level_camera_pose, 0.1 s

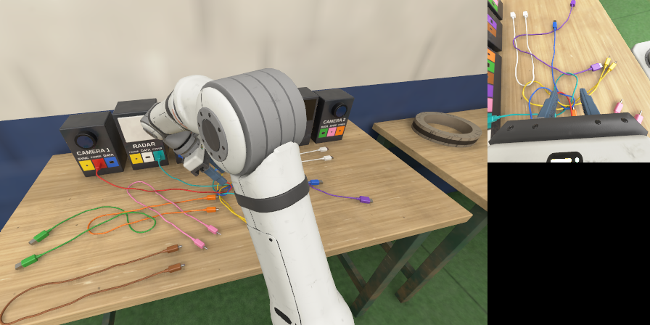R -63 439 509, 62 78 4, 6 0 -100, 43. Base. Head -12 38. Camera 530, 0 61 79, 100 0 0
R484610377562578504506500400043 B500500500 E500500

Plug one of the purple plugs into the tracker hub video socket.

R490610373561578487478500402043
